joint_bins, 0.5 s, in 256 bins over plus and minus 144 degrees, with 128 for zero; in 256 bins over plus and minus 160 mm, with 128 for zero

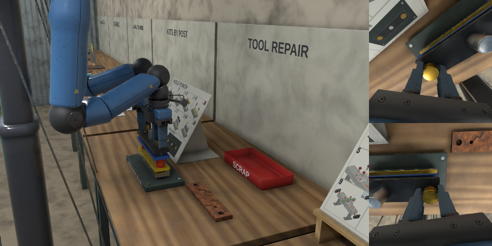R joints -21 -16 125 0 -109 -167, 312 -128 151, 0 0 -100, 14 -99 0, 30. L joints -33 -11 121 0 -110 167, 313 63 151, 0 0 -100, -72 -69 0, 30. Torso joints 838. Base. Camera -29 -1218 569, 35 89 -29, 93 -37 0

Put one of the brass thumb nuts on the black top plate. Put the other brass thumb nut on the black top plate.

128 128 128 128 128 169 0 128 128 127 128 128 86 0 128 128 128 128
